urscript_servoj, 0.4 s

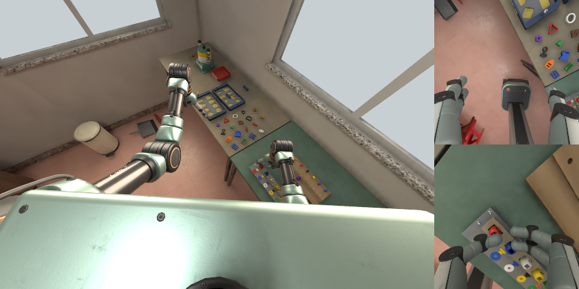R joints 1 5 83 5 -84 92, 420 -269 42, 0 0 -100, -5 -100 0, 12, tips 0 -15 129, 12 14 131, -12 14 130. L joints 38 -9 70 -8 -108 93, 598 166 261, 0 0 -100, 0 -100 0, 126, tips 0 75 145, 12 -74 147, -12 -74 147. Torso joints 890. Base. Camera 118 4 853, 47 2 -88, 5 -100 0
servoj([0.0223, 0.0811, 1.4405, 0.0828, -1.4585, 1.6140]) # right
rq_move(231) # right
set_thumb([0.000, -0.015, 0.129]) # right
set_index([0.012, 0.014, 0.131]) # right
set_middle([-0.012, 0.014, 0.130]) # right
servoj([0.6588, -0.1593, 1.2233, -0.1324, -1.8853, 1.6278]) # left
rq_move(0) # left
set_thumb([0.000, 0.075, 0.145]) # left
set_index([0.012, -0.074, 0.147]) # left
set_middle([-0.012, -0.074, 0.147]) # left
set_torso([0.890])
set_base([0.000, 0.000, 0.0000])

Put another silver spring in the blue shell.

servoj([0.1739, 0.2678, 1.2153, 0.2689, -1.3963, 1.5308]) # right
rq_move(232) # right
servoj([0.6580, -0.1588, 1.2251, -0.1319, -1.8860, 1.6274]) # left
set_base([0.000, 0.000, -0.0001])
